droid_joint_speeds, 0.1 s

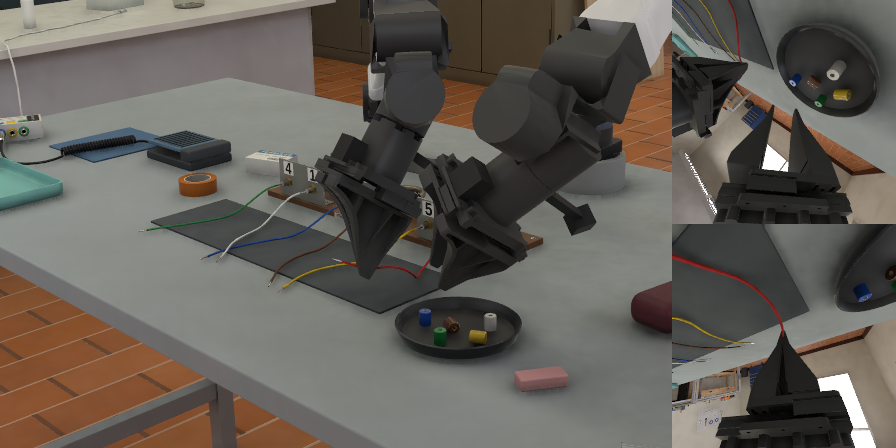R joints 43 49 57 55 119 61, 483 24 857, 54 -16 -82, 38 92 7, 0. L joints 6 28 93 27 50 -3, 502 141 888, 33 -69 -65, 47 71 -52, 25. Camera 1302 758 1293, -68 -65 -33, -68 73 -4

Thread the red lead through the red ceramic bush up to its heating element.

[0.04, 0.47, -0.67, 0.76, 0.36, 0.59, 0.76, 0.02, 0.18, -0.41, 0.55, 0.12, -0.57, 0.66]
